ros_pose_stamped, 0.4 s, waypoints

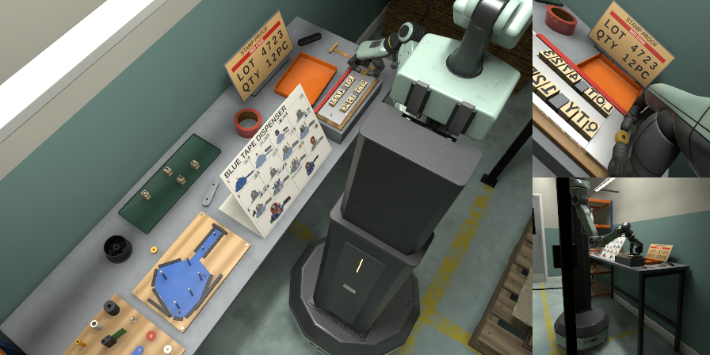R 490 355 938, 1 0 -100, -13 99 0, 9, tips 21 36 128, 24 76 129, 8 52 83, -13 49 74. Base. Camera -706 -65 2296, 40 30 -87, 57 -82 -2
pose: {position: {x: 0.4900, y: 0.3548, z: 0.9382}, orientation: {x: -0.065, y: 0.998, z: 0.000, w: 0.005}}
gripper: {position: 0.0094}
thumb: {thumb_x: 0.0214, thumb_y: 0.0356, thumb_z: 0.1282}
index: {index_x: 0.0241, index_y: 0.0759, index_z: 0.1288}
middle: {middle_x: 0.0078, middle_y: 0.0523, middle_z: 0.0828}
ring: {ring_x: -0.0133, ring_y: 0.0485, ring_z: 0.0740}
base: {forward: 0.0000, left: 0.0000, turn_left: 0.000}

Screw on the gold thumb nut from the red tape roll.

pose: {position: {x: 0.4896, y: 0.3555, z: 0.9385}, orientation: {x: -0.212, y: 0.977, z: 0.001, w: -0.001}}
gripper: {position: 0.0000}
thumb: {thumb_x: 0.0233, thumb_y: 0.0495, thumb_z: 0.1228}
index: {index_x: 0.0251, index_y: 0.0650, index_z: 0.1252}
middle: {middle_x: 0.0078, middle_y: 0.0520, middle_z: 0.0845}
ring: {ring_x: -0.0133, ring_y: 0.0485, ring_z: 0.0741}
base: {forward: 0.0003, left: 0.0000, turn_left: 0.000}
